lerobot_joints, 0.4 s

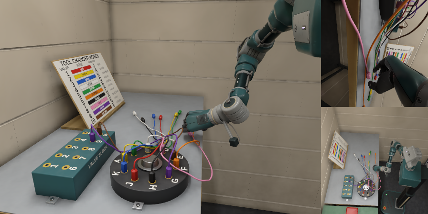R joints 33 54 -102 116 -31 -86 50, 372 -245 28, 38 -73 -57, 86 51 -7, 17, tips 15 24 124, 15 69 126, 6 44 74, -10 40 66, -22 39 60. Torso joints 870. Base. Camera 223 578 404, 31 -90 -32, -95 -32 1
{"j1.pos": 33.2, "j2.pos": 54.4, "j3.pos": -101.8, "j4.pos": 116.5, "j5.pos": -31.3, "j6.pos": -85.7, "j7.pos": 50.1, "grip.pos": 18, "thumb_x.pos": 14.7, "thumb_y.pos": 24.5, "thumb_z.pos": 124.3, "index_x.pos": 15.2, "index_y.pos": 69.4, "index_z.pos": 125.7, "middle_x.pos": 6.3, "middle_y.pos": 43.6, "middle_z.pos": 74.4, "ring_x.pos": -9.8, "ring_y.pos": 40.3, "ring_z.pos": 66.0, "little_x.pos": -21.5, "little_y.pos": 39.2, "little_z.pos": 59.7, "t1.pos": 869.6, "forward.pos": 0.0, "left.pos": 0.0, "turn_left.pos": 0.0}

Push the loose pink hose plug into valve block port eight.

{"j1.pos": 31.9, "j2.pos": 52.8, "j3.pos": -101.7, "j4.pos": 112.9, "j5.pos": -32.3, "j6.pos": -84.5, "j7.pos": 51.8, "grip.pos": 18, "thumb_x.pos": 14.9, "thumb_y.pos": 24.4, "thumb_z.pos": 124.3, "index_x.pos": 15.0, "index_y.pos": 69.6, "index_z.pos": 125.7, "middle_x.pos": 6.2, "middle_y.pos": 43.5, "middle_z.pos": 74.4, "ring_x.pos": -9.8, "ring_y.pos": 40.3, "ring_z.pos": 66.1, "little_x.pos": -21.2, "little_y.pos": 39.4, "little_z.pos": 60.1, "t1.pos": 869.5, "forward.pos": 0.1, "left.pos": -0.1, "turn_left.pos": 0.0}
